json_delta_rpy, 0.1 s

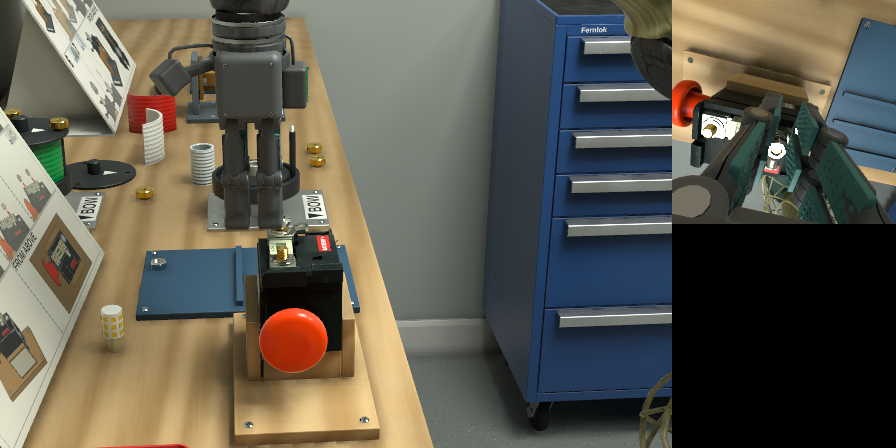R 788 -56 155, 0 2 -100, -46 -89 -2, 16. Camera 1191 810 525, -46 -81 -38, -87 49 0

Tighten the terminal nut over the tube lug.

{"arm": {"position": {"x": -3.4, "y": -3.0, "z": -0.1}, "rotation": {"roll": 0.1, "pitch": 0.0, "yaw": -12.3}, "grip": 0.00}}
